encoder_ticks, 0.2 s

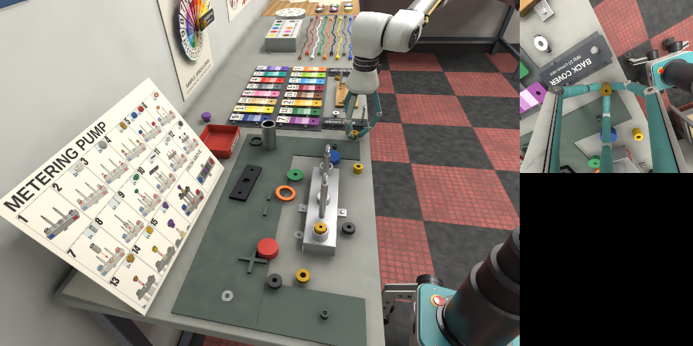R joints 107 63 -111 136 86 -79 -58, 442 -236 15, 0 0 -100, -64 77 0, 18, tips 0 -17 198, 14 8 199, -12 7 199. Torso joints 310. Base. Camera 396 558 550, 31 -68 -66, -93 -36 -7
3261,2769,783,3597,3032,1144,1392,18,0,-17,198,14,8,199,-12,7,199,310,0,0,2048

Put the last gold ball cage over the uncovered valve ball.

3275,2761,797,3598,3056,1132,1398,4,0,-12,197,5,3,196,-4,2,196,310,0,0,2048
